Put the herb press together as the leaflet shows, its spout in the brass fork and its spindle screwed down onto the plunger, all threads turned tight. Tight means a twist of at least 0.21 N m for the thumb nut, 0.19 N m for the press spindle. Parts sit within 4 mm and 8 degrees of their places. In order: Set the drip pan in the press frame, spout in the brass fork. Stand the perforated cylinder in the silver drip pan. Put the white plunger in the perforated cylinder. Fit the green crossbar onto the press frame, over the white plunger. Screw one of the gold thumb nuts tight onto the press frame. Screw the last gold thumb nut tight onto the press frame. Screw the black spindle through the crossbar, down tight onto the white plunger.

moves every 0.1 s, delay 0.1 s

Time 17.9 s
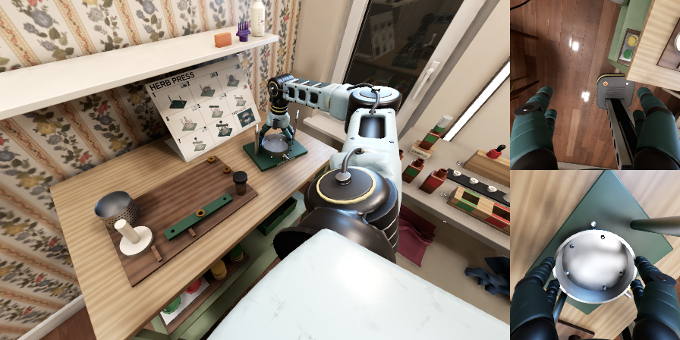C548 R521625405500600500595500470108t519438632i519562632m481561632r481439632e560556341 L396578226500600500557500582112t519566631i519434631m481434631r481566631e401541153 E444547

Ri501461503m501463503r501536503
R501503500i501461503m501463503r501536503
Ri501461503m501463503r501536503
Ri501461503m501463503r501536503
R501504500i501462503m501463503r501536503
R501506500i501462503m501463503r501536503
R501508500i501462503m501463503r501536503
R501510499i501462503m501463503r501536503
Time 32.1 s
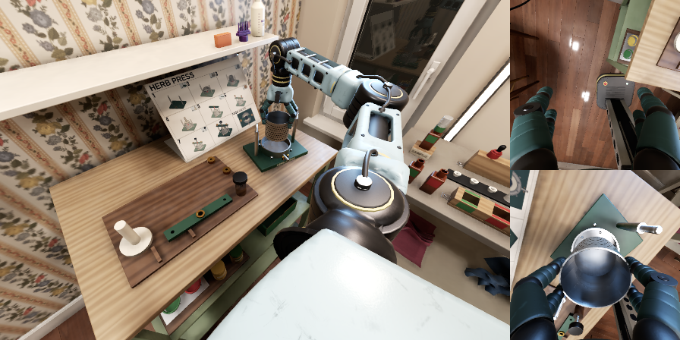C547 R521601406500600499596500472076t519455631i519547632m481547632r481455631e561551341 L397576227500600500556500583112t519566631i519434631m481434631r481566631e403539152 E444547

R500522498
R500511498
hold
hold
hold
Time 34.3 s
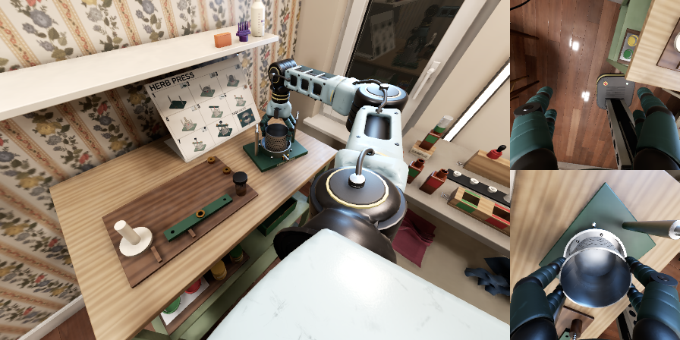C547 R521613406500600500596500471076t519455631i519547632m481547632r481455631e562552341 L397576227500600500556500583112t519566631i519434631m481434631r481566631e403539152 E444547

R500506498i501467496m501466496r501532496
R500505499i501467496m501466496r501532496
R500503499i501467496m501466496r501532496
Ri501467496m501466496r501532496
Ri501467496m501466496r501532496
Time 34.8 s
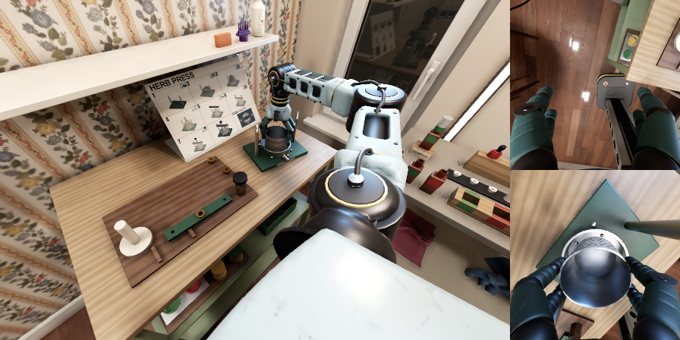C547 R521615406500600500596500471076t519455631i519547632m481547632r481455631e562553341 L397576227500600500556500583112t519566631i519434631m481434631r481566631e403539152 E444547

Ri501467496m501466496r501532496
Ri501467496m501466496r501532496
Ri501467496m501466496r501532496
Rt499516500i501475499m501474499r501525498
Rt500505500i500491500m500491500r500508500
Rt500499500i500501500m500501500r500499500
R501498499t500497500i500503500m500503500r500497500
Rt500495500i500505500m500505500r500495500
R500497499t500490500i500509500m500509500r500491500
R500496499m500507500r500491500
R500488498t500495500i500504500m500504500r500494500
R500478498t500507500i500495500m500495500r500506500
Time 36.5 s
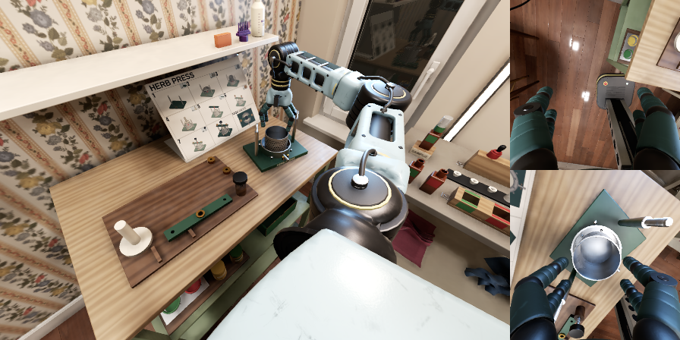C548 R519601403500600500595500470071t519458631i519545632m481545632r481456632e561554339 L396578226500600500557500582112t519566631i519434631m481434631r481566631e401541152 E444547

R474466474500502499500t500512500i500489500m500490500r500511500
R466479466500503499500t500505500i500489500m500489500r500511500
R459489459500503500500t500505500i500495500m500490500r500505500
R453495452500503500500i500495499m500495499r500505499
R448498447499503501500t500503499i500496499m500496499r500504499
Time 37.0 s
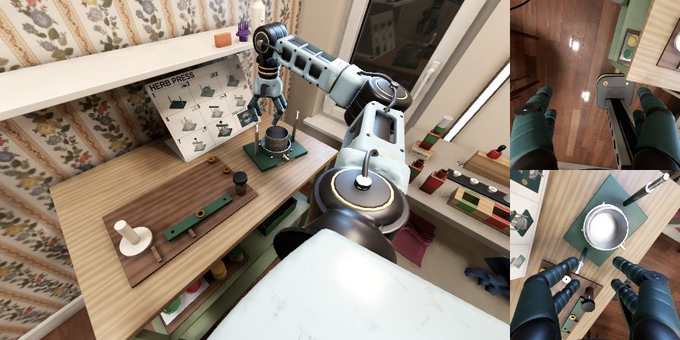C547 R508588394500600501594500467045t519470631i519532632m481531632r481470632e562550341 L397576227500600500556500583112t519566631i519434631m481434631r481566631e403539153 E444547

R446499445499504500500t500510498i500485497m500488497r500515497
R445500444499504500500t499500500i500497500m500499500r500501500
R444500444499504500500t500498500e475500511 Le501500500
R444500444499504501500t500495501
R444499443499505501500
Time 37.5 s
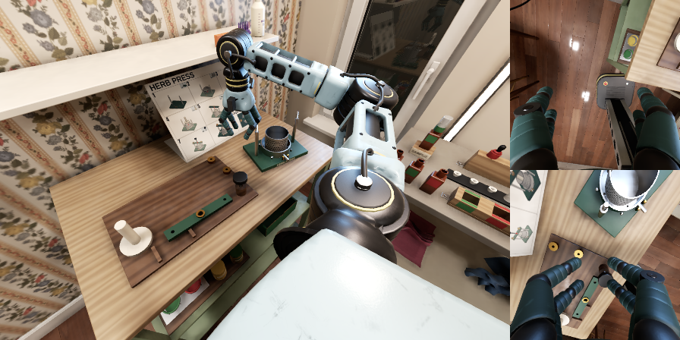C547 R487588374501600501593500463036t518473631i519526631m481526631r481474631e557551344 L397576227500600500556500583112t519566631i519434631m481434631r481566631e403539153 E444547

R444499443499505501500i500502500m500501500
R444500443499505501500
R444500443499504500500
R444501444499504500500
R444501444499504500500
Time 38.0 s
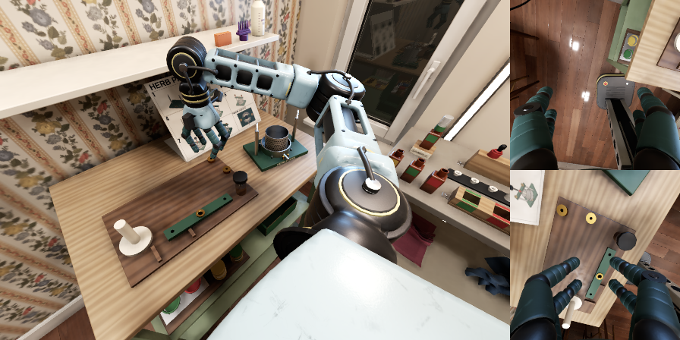C547 R464587350501600500590500457040t519472631i519528631m481528631r481472631e538550349 L397575227500600500556500583112t519566631i519434631m481434631r481566631e403538153 E444547

R444501444500504501500
R445501444500504501500e438496496
R445502444500504501500e438495492
R445503444499504501500
R445504444499504501500
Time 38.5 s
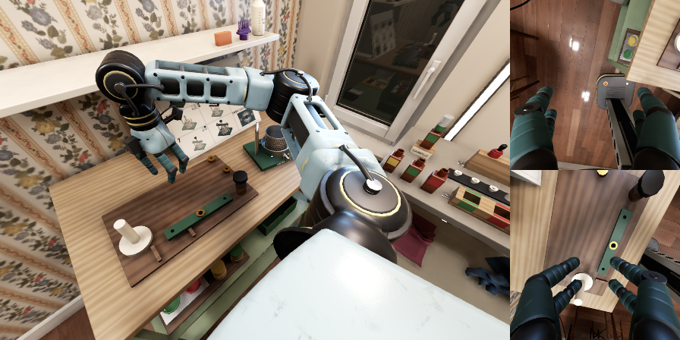C547 R444587332501600500588500452040t519472631i519528631m481528631r481472631e519548349 L397574227500600500556500583112t519566631i519434631m481434631r481566631e403538153 E444547

R446506445
R448508448500503501500
R452510452
R459513459500502501500
R467516467
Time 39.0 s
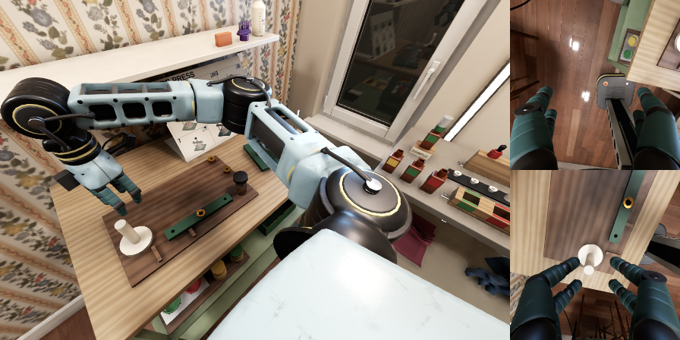C547 R423591310501600500586499449040t519472631i519528631m481528631r481472631e492548338 L397575227500600500556500583112t519566631i519434631m481434631r481566631e403538153 E444547

R478519477
R487519486500501501500
R494515493
hold
hold
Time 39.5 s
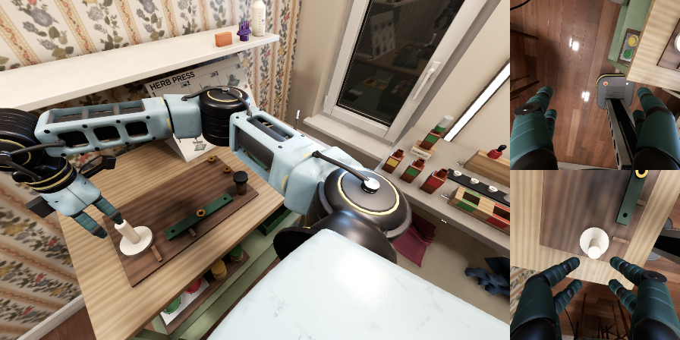C547 R416597304501600500585500447040t519472631i519528631m481528631r481472631e486550334 L397575227500600500556500583112t519566631i519434631m481434631r481566631e404538153 E444547

hold
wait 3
R502499501
R503500502
hold
hold
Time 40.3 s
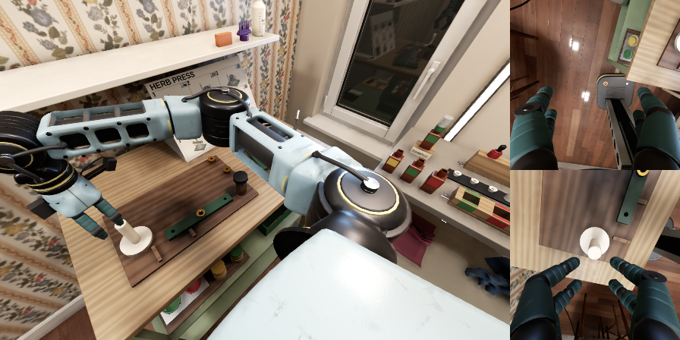C547 R416598304500600500585500447040t519472631i519528631m481528631r481472631e486551334 L397575227500600500556500583112t519566631i519434631m481434631r481566631e404538153 E444547

hold
hold
R501505500
R501512499
R501520499
R501524499
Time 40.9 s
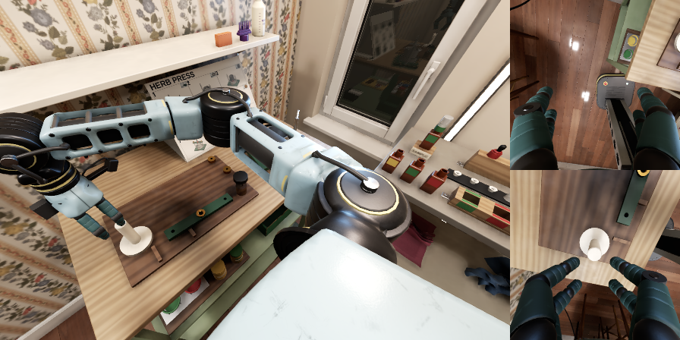C547 R417599305500600500585500447040t519472631i519528631m481528631r481472631e487552334 L397575227500600500556500583112t519566631i519434631m481434631r481566631e404538153 E444547

R501525500
R501523500t500506500i500494500m500494500r500506500
R501519500t500512500i500488500m500488500r500512500
R501514500t500512500i500488500m500488500r500512500
R502509500t500512500i500488500m500488500r500512500
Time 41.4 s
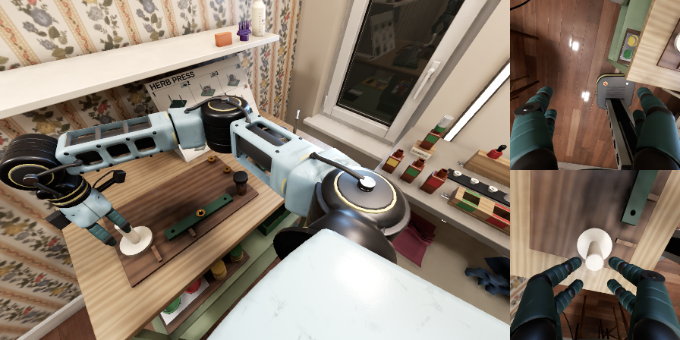C547 R416608304500600500585500447031t519477631i519524631m481524631r481476631e487555334 L397575227500600500556500583112t519566631i519434631m481434631r481566631e404538153 E444547

Rt500501499i500498499m500498499r500502499
Rt500506497i500489495m500492496r500508496
R501502500t500512493i500479490m500484491r500516491
R501501500t500516493i500476489m500480490r500520490
Rm500485493r500515493
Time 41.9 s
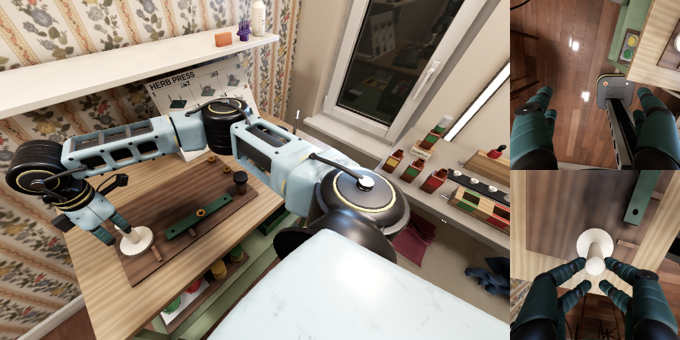C547 R416610304500600500585500447020t519482630i519518630m481511628r481490628e487556335 L397575227500600500556500583112t519566631i519434631m481434631r481566631e403538153 E444547

Rt500516494i500475489m500488495r500512495
Rm500489495
R501498500
R501489500
R502477501
R504459502
R507444505
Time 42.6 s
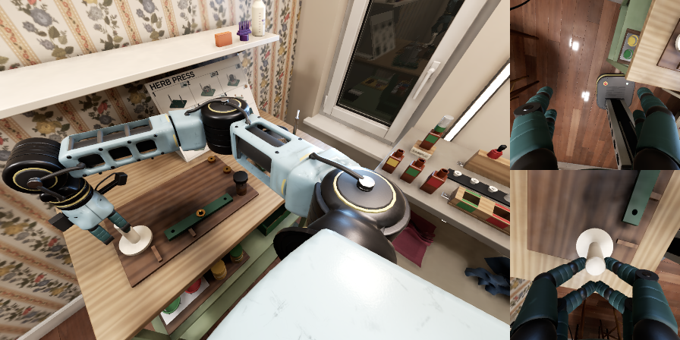C547 R416607304500600500585500447019t519483630i519518630m481506627r481495627e487554335 L397575227500600500556500583112t519566631i519434631m481434631r481566631e404538153 E444547

R513435511
R520432517
R528435526e524466513
R536440533e533465516
R543447539e543464518
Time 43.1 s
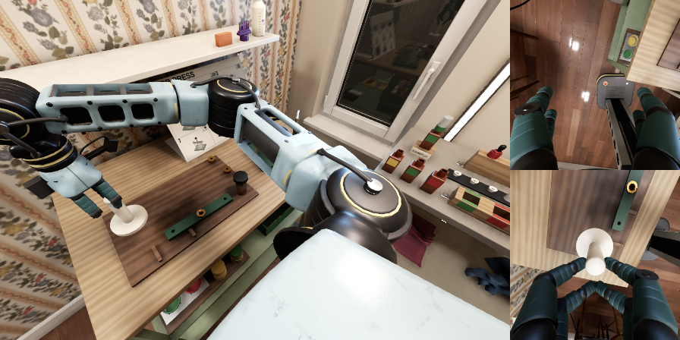C547 R422583310500600500585500447019t519483630i519518630m481506627r481495627e494543339 L397575227500600500556500583112t519566631i519434631m481434631r481566631e404538153 E444547

R548455544e550472519
R552464548e554478518
R554471550e557485516
R556478552e557493514
R557483553e556500511
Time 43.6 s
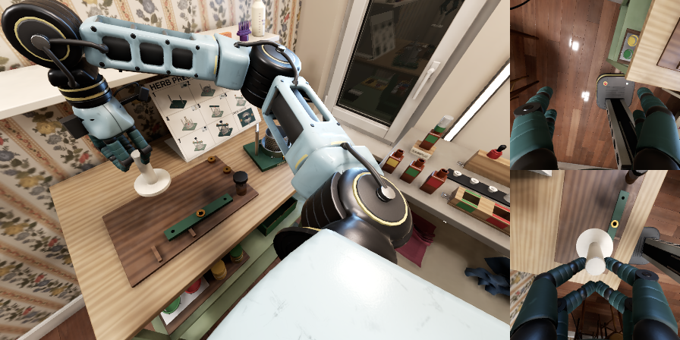C547 R438569325499600500585501447019t519483630i519518630m481506627r481495627e510535344 L397575227500600500556500583112t519566631i519434631m481434631r481566631e403538153 E444547

R558487554
R559491554
R559494554
R559496554
R559498554
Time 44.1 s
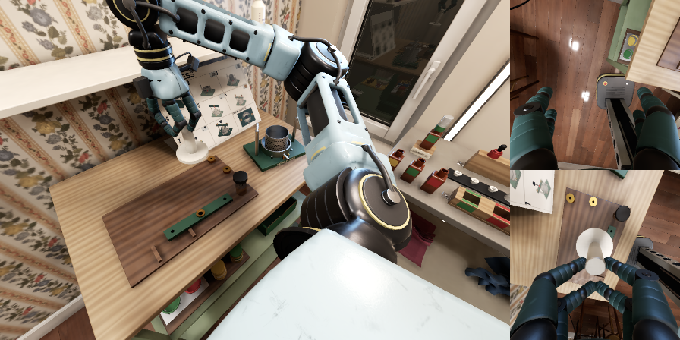C547 R462563348499600500585500447019t519483630i519518630m481506627r481495627e535538348 L397575227500600500556500583112t519566631i519434631m481434631r481566631e403538153 E444547

R559499554
R558500554e538509494
R558500554e536505492
R559500554e532501491
R559500554e527499491
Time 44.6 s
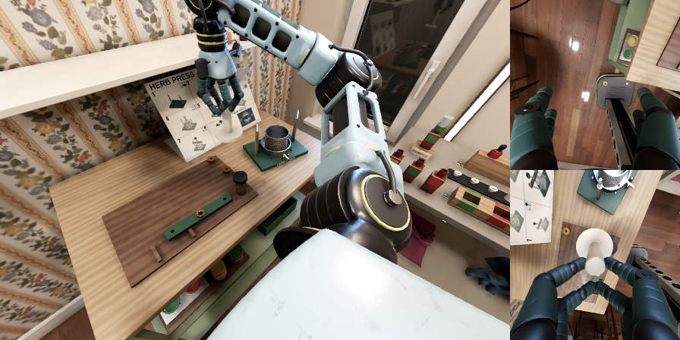C547 R481563366499600500585500447019t519483630i519518630m481506627r481495627e547541346 L397575227500600500556500583112t519566631i519434631m481434631r481566631e403538152 E444547

R559501554e523499491
R558503554e517499493
R557508552
R555514550
R548524543
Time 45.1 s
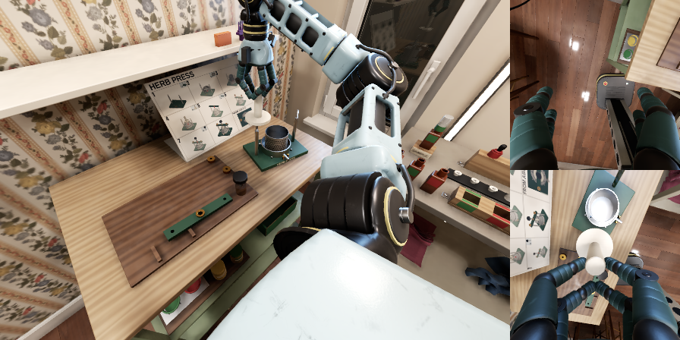C547 R502564387499600499585500447019t519483630i519518630m481506627r481495627e556541343 L397575227500600500556500583112t519566631i519434631m481434631r481566631e403538153 E444547

R541534536
R530542526
R521546518
R513543510
R507535505i500474488
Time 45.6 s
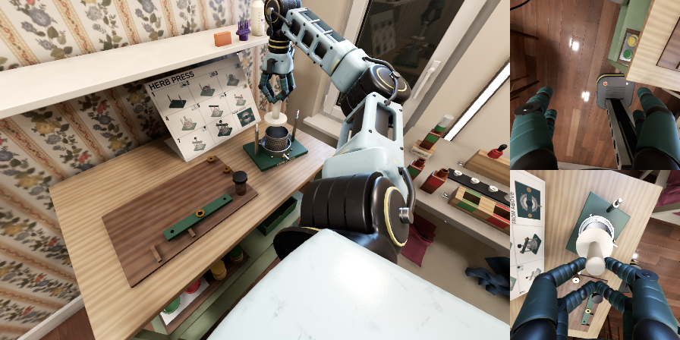C547 R517576401500600499585500447019t519483630i519518630m481506627r481495627e559546342 L397575227500600500556500583112t519566631i519434631m481434631r481566631e403538152 E444547

R504522501
hold
hold
hold
hold
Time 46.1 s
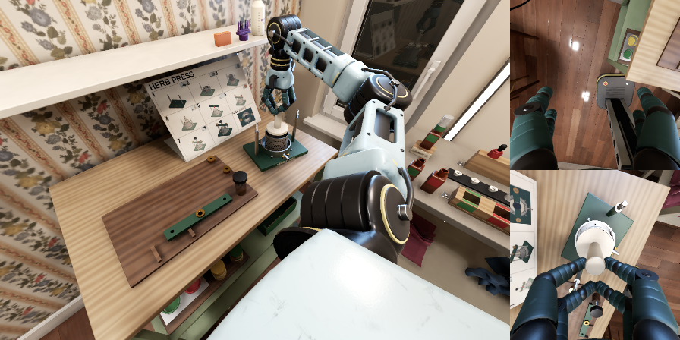C547 R519586402500600500585500447019t519483630i519518630m481506627r481495627e561549341 L397575227500600500556500583112t519566631i519434631m481434631r481566631e403538152 E444547

hold
R500499498
R500500498
R500502497
R501503497
R501505497
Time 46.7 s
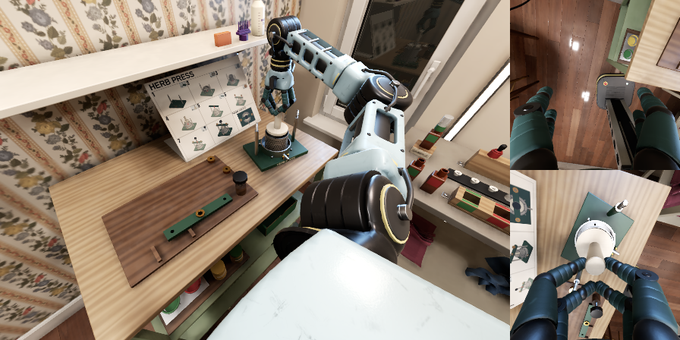C547 R519586402500600500585500447019t519483630i519518630m481506627r481495627e561549341 L397575227500600500556500583112t519566631i519434631m481434631r481566631e403538153 E444547

R501505498
R501505498
R500505498
R500505498
R500506498
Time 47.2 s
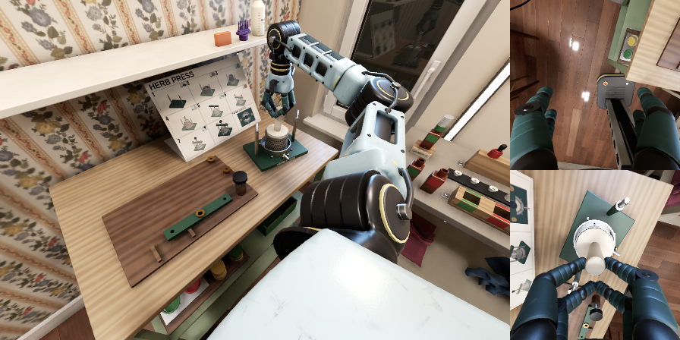C547 R519589402500600500585500447019t519483630i519518630m481506627r481495627e562550341 L397575227500600500556500583112t519566631i519434631m481434631r481566631e403538153 E444547

R500506498
R500505499
hold
hold
R501499498
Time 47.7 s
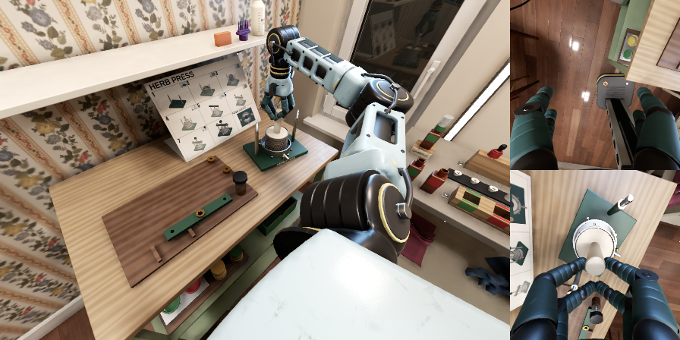C547 R519591402500600500585500447019t519483630i519518630m481506627r481495627e562551341 L397575227500600500556500583112t519566631i519434631m481434631r481566631e403538153 E444547

hold
hold
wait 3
R499498497
hold
hold
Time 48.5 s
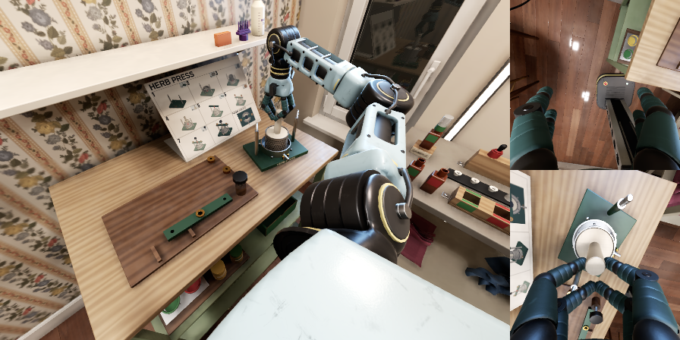C547 R519591402500600500585500447019t519483630i519518630m481506627r481495627e563551341 L397575227500600500556500583112t519566631i519434631m481434631r481566631e403538153 E444547

hold
hold
R500506498
R500513498
R501521498
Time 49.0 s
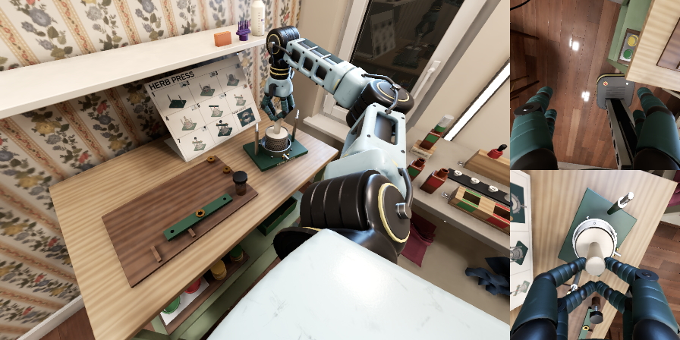C547 R519592401500600500585500447019t519483630i519518630m481506627r481495627e563552341 L397575227500600500556500583112t519566631i519434631m481434631r481566631e403538153 E444547

R501525499t500515495i500474487
R501527499
R500526499
R500522498
R500517498
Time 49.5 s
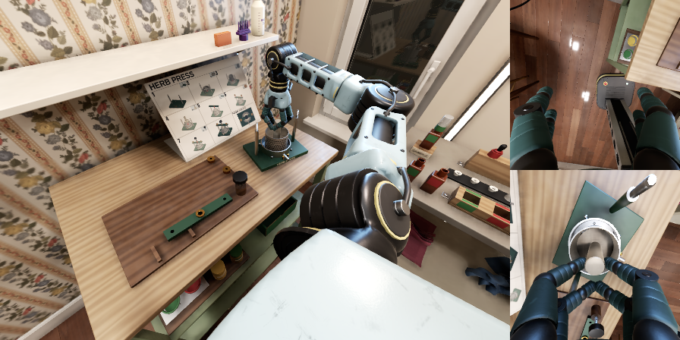C547 R519602402500600500585500447019t519483630i519518630m481506627r481495627e564553340 L397575227500600500556500583112t519566631i519434631m481434631r481566631e403538153 E444547

R501510498
hold
hold
hold
R500499499
hold
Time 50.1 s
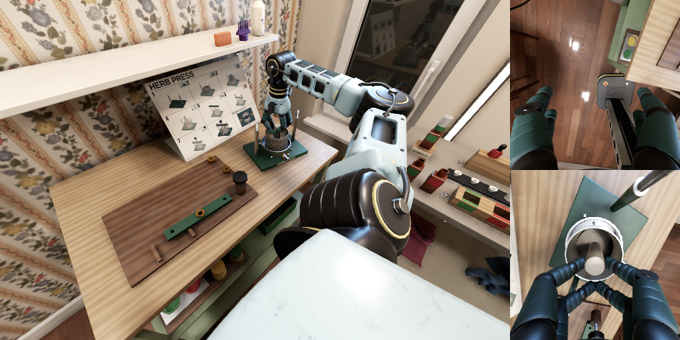C548 R518608400500600500585500447020t519482631i519518630m481506627r481495627e564556338 L396577226500600500557500582112t519566631i519434631m481434631r481566631e401541152 E444547

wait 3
Rt500512496i500480491m500491495r500509495
R500498499t500504499i500493498m500497499r500503499
Rt500499500i500501500m500501500r500499500
Rt500497500i500503500m500503500r500497500
Rt500495500i500505500m500505500r500495500
Rt500491500i500508500m500513502r500486502
Rt500494500m500515503r500485503
Rt500497500i500503500m500513503r500486503
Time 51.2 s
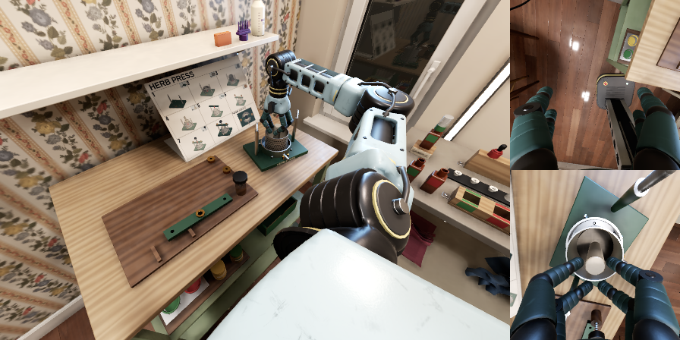C547 R519605402500600500585500447036t519474631i519526631m481517629r481484629e564553340 L397575227500600500556500583112t519566631i519434631m481434631r481566631e403538153 E444547

Rm500509502r500491502
hold
R500498499500500501500m500503501r500497501
R501490499497500502500
R500479498494500504500t500496500i500503500m500505500r500495500
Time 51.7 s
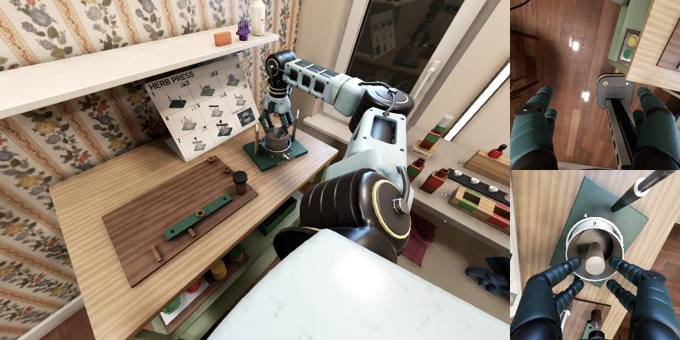C547 R519605402500600500585500447036t519474631i519527631m481525631r481475631e564553340 L397575227500600500556500583112t519566631i519434631m481434631r481566631e403538153 E444547

R498466496494501504500m500505500r500495500
R495456492
R488453484498502501500
R482456474499503500500
R473463463500504500500
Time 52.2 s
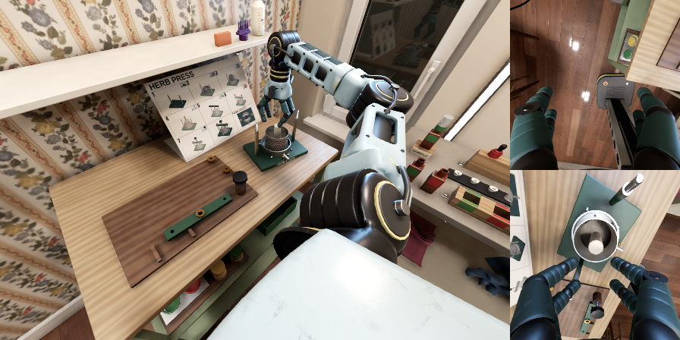C547 R516590398496600494584500446043t519470631i519529631m481530631r481470631e563551341 L397575227500600500556500583112t519566631i519434631m481434631r481566631e403538152 E444547

R466471454500504500500
R460480446500505500500
R456487442499505500500
R454493439499506500500
R453497438499506500500
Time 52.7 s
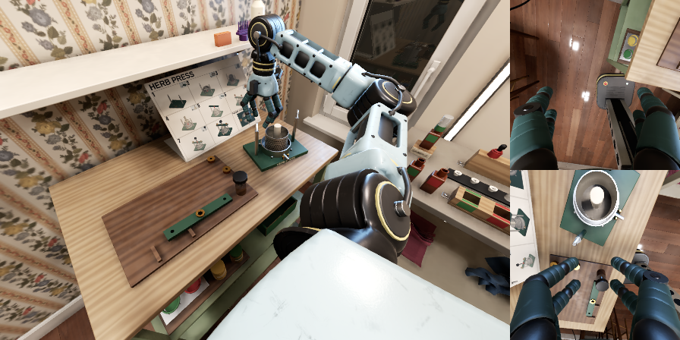C548 R502585380496600496580501441043t519470631i519529631m481530631r481470631e563553339 L396577226500600500557500582112t519566631i519434631m481434631r481566631e401541152 E444547

R453500438499506500500
R454502438499506500500
R454505438498506500500e482484507
R454508438499507501500e478480508
R455513439499507501500e474480509
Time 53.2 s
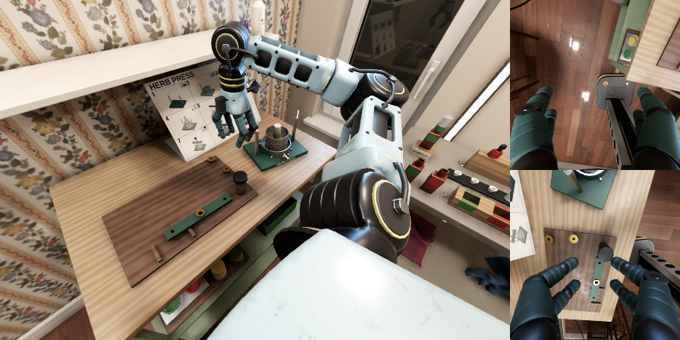C548 R484585358496600496576500434043t519470631i519529631m481530631r481470631e559550341 L396577226500600500557500582112t519566631i519434631m481434631r481566631e401541152 E444547

R456519440499507501500e470480509
R459528444498506501500e467484509
R462537448498506501500e465486508
R468547456499505501500e466491507
R474554464499505501500
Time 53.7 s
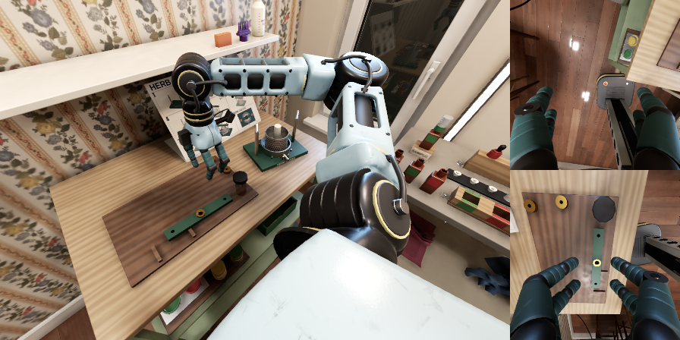C548 R468594337496600496570500428043t519470631i519529631m481530631r481470631e548543344 L396578226500600500557500582112t519566631i519434631m481434631r481566631e401541152 E444547

R482556474
R489554482499503501500
R494546489
R498537494
R500523497
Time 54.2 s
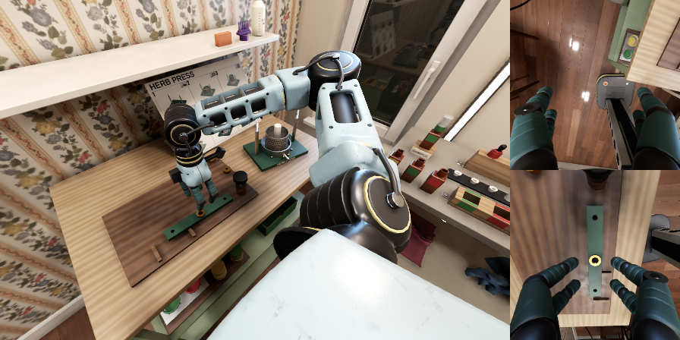C547 R462611330496600496567500426043t519470631i519529631m481530631r481470631e538541348 L397575227500600500556500583112t519566631i519434631m481434631r481566631e403538153 E444547

hold
R501505499
hold
hold
hold
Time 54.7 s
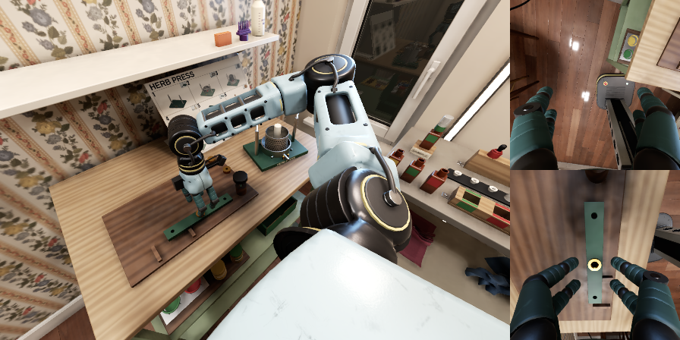C547 R462616329495600495567500426043t519470631i519529631m481530631r481470631e537542348 L397575227500600500556500583112t519566631i519434631m481434631r481566631e403538153 E444547

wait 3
R501500500
hold
hold
R501505500
R502512500
R501519500
R501524500
R500524500
